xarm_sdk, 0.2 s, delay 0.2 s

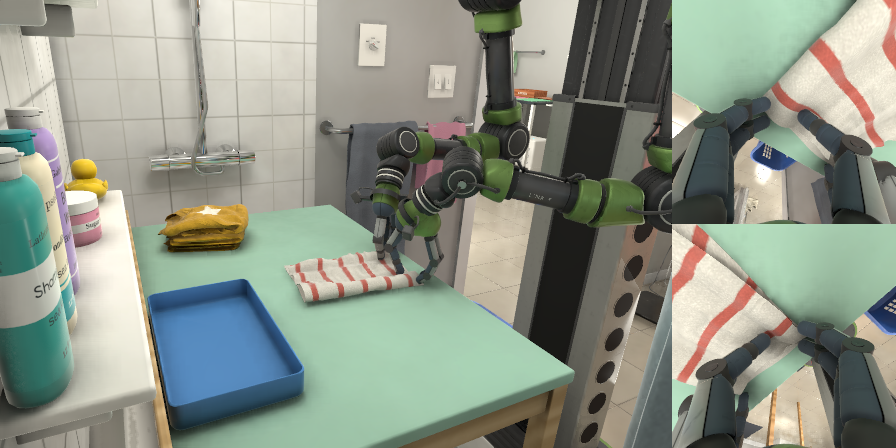R 362 -145 822, 0 3 -100, -74 -68 -2, 30, tips 0 -24 146, 12 23 147, -12 23 147. L 368 -25 822, 0 -5 -100, 59 -80 4, 30, tips 0 24 146, 12 -23 146, -12 -23 147. Base. Camera 890 697 1238, -41 -85 -34, -91 42 3
right.set_servo_cartesian([362.2, -144.8, 821.8, -179.0, 1.4, -47.4])
right.set_gripper_position(200)
right.move_thumb(0.0, -23.8, 145.6)
right.move_index(11.5, 23.0, 146.6)
right.move_middle(-11.5, 22.8, 146.8)
left.set_servo_cartesian([368.4, -25.4, 822.0, 177.5, 1.7, 36.3])
left.set_gripper_position(200)
left.move_thumb(0.0, 24.0, 145.6)
left.move_index(11.5, -22.8, 146.5)
left.move_middle(-11.5, -22.7, 146.5)
base.move(0.0, 0.0, 0.0)

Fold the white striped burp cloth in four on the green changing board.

right.set_servo_cartesian([362.5, -144.2, 815.0, -179.0, 1.4, -47.4])
right.set_gripper_position(198)
right.move_thumb(0.0, -24.4, 145.5)
right.move_index(11.5, 22.9, 146.6)
right.move_middle(-11.5, 23.0, 146.8)
left.set_servo_cartesian([368.4, -26.1, 815.5, 177.6, 1.6, 36.2])
left.set_gripper_position(199)
left.move_thumb(0.0, 24.3, 145.6)
left.move_index(11.5, -23.1, 146.6)
left.move_middle(-11.5, -23.3, 146.6)
base.move(0.1, -0.1, 0.0)
